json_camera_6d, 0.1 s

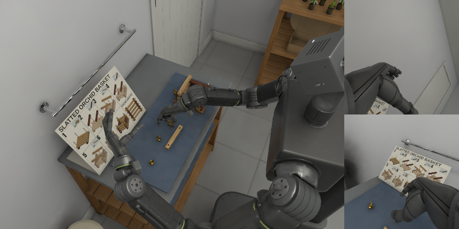R -30 49 1225, -21 84 51, -95 -29 9, 24, tips 13 14 105, 12 65 106, 5 36 62, -8 33 55, -18 33 50. L -139 14 848, 37 -82 43, 90 43 5, 81, tips 13 10 103, 18 -89 104, 3 -89 105, -11 -90 102, -24 -88 86. Base. Camera 1195, 0 -60 -80
{"right": {"position": [-0.030, 0.049, 1.225], "rotation": [-0.223, 0.463, -0.858, -0.953, -0.289, 0.092], "gripper": 0.024, "thumb": [0.013, 0.014, 0.105], "index": [0.012, 0.065, 0.106], "middle": [0.005, 0.036, 0.062], "ring": [-0.008, 0.033, 0.055], "little": [-0.018, 0.033, 0.050]}, "left": {"position": [-0.139, 0.014, 0.848], "rotation": [0.223, -0.370, -0.902, 0.903, 0.427, 0.048], "gripper": 0.081, "thumb": [0.013, 0.010, 0.103], "index": [0.018, -0.089, 0.104], "middle": [0.003, -0.089, 0.105], "ring": [-0.011, -0.090, 0.102], "little": [-0.024, -0.088, 0.086]}, "base": [0.000, 0.000, 0.000]}

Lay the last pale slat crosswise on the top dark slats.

{"right": {"position": [-0.006, 0.033, 1.256], "rotation": [-0.345, 0.345, -0.873, -0.903, -0.375, 0.209], "gripper": 0.024, "thumb": [0.013, 0.014, 0.105], "index": [0.012, 0.064, 0.106], "middle": [0.005, 0.036, 0.062], "ring": [-0.008, 0.033, 0.055], "little": [-0.018, 0.033, 0.050]}, "left": {"position": [-0.139, 0.014, 0.849], "rotation": [0.225, -0.370, -0.901, 0.903, 0.428, 0.050], "gripper": 0.081, "thumb": [0.013, 0.010, 0.103], "index": [0.018, -0.089, 0.104], "middle": [0.003, -0.089, 0.105], "ring": [-0.011, -0.090, 0.102], "little": [-0.024, -0.088, 0.086]}, "base": [0.000, 0.000, 0.000]}
